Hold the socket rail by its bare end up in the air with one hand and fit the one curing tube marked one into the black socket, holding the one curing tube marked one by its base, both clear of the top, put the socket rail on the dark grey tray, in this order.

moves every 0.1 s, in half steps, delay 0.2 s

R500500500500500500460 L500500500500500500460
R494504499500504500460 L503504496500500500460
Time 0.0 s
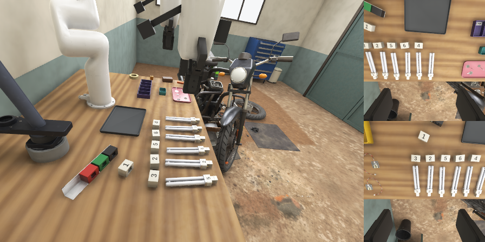C534 R510532336500600500490500599089e433468262 L494527399500600500490500599089e406476458

R486512498500512498460 L507512493500500498460
R468524497500528498460 L518528487501500494462
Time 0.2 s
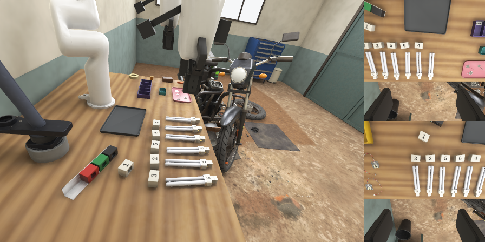C534 R510532336500600500490500600087e433468262 L494527399500600500490500599088e406476458

R448538496501546496460 L530544478501502492500
R424554494499564494460 L543560472502502488500
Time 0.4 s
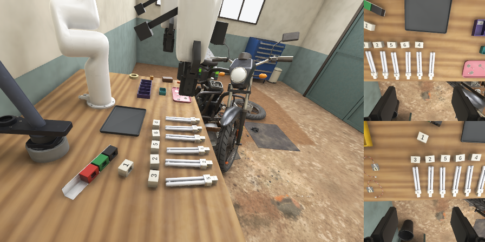C534 R508534336501600500496500600072e432468261 L495528398501600500490500600075e406475458

R406564490497578493462 L555572468500502484500
R395568486497584493500 L561580469501502482500
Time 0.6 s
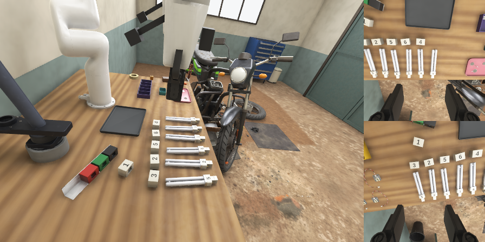C534 R502538335502600500514500599054e429468259 L498533395504600500491500600057e408475456

R390570481497588493500 L565584470501504480500
R386572479495588493500 L565586471501504480500
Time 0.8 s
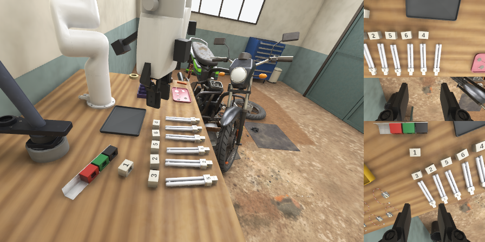C534 R493545334504600498540501591036e423469255 L504540392509600501491500600048e410473453

R387574473493588495500 L565588473499504480500
R391574469495588495500 L560590475499502480500
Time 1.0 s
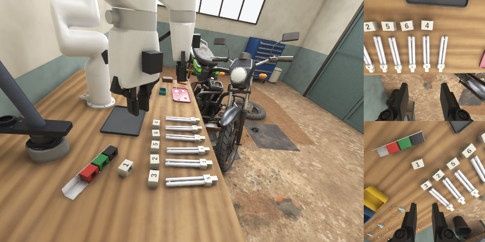C534 R481552332505600495566500575021e417471252 L511549389515599502492500600048e413471449

R394580464494592497500 L560596475499502480500
R403584459494590499500 L553600472499502480500
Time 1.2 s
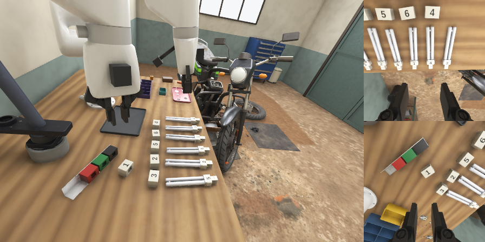C534 R470559330505599491585500552021e411474249 L517557387521598502493500600048e417470443

R412588454492588501500 L547602471499502482500
R430590455494576501500e471518492 L535600471500502484500
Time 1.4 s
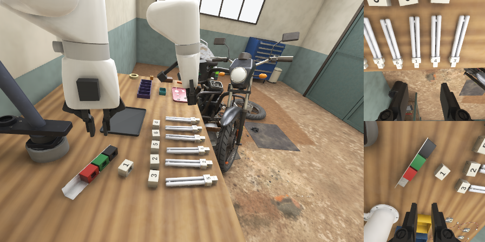C534 R460567326504599488597499522021e405477246 L523567384527596502494500600048e422468436

R447592462495562503500 L528598476500502486500
R467580475499540504500 L517584484
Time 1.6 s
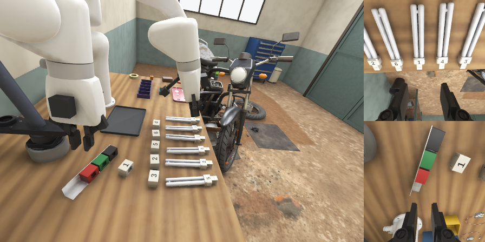C534 R451576321500599484600499493021e402479244 L527577381532595502494500600048e428468427

R482560485500522502500 L507560491499502494500
R492532497 L505528497
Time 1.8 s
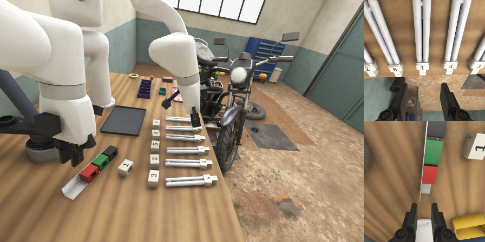C534 R447585318496598483597499474021e400480244 L529586379535594503495499600048e434470418

L500512500498500498500
R500502502502500502500
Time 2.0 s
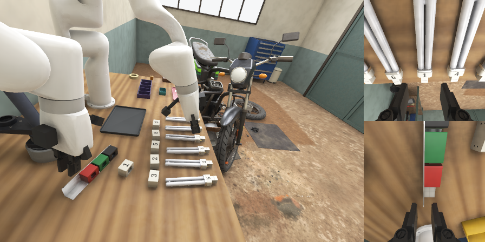C534 R446591316495598483595499468021e401479246 L530591378537593502495500600048e437472413

R500498500
hold
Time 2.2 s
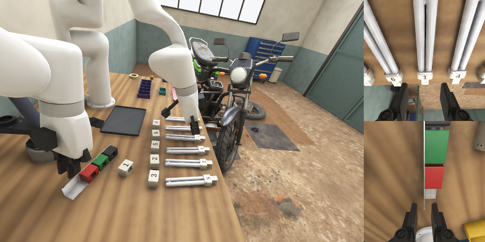C534 R445592316495598483595500468021e402478247 L530592378537593502495500600048e438472412

hold
R500506500 L502506498
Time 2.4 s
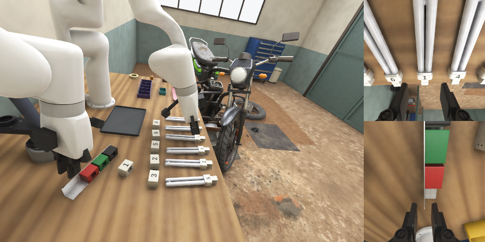C534 R445591316494598483595500468021e402478247 L530592378537593502495500600048e438472412

R500514500 L504514499
R499528496 L506528501
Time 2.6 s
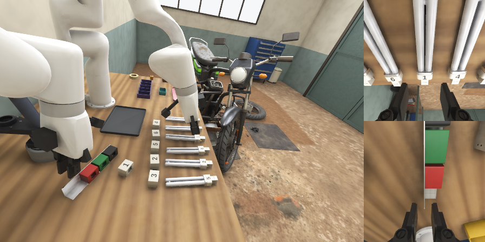C534 R445591316494598484595500468021e402478247 L530592378537593502495500600048e438472412

R499538496 L510536502
R499546494 L510546502
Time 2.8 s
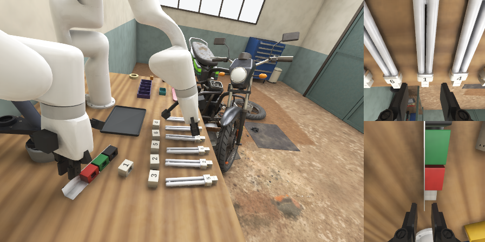C534 R445593316494598483595500468021e403477248 L530594378537593502495500600048e439473411

R499544496 L510544500
R498534498 L508532501
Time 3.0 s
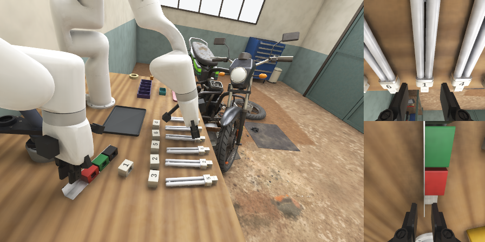C534 R445598316494598483595500468021e405476250 L531598378537593502495500600048e441474408

R500524498 L506520501
L504508501
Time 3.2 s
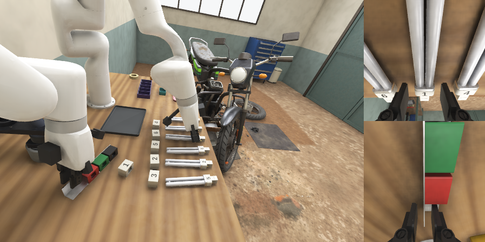C534 R445602315494598483595501468021e409473255 L532603378537593502495500600048e445476405

hold
hold
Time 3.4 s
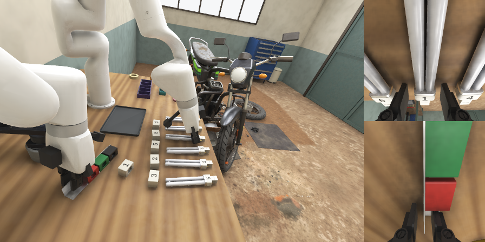C534 R445604315494598483595501468021e412472257 L533604379537593502495500600048e446478403

R500500500500500498479 L500500500500500500460
L500500500500500500460
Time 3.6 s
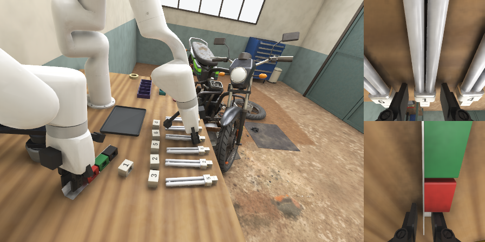C534 R445604315494598483595500468021e412472258 L533604378537593502495500600048e447478403

R500500500500500500500 L500500500500500500460
hold
